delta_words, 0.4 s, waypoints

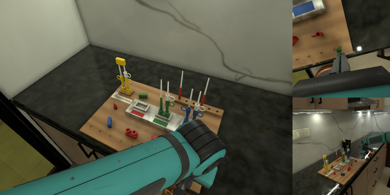R 95 530 173, 7 99 8, 85 -2 -52, 3. Camera 587, -4 72 69, 100 6 0

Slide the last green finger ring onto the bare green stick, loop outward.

R left 13 up 46 away 40 tipnear 4 ccw 41 tipright 3 close 3
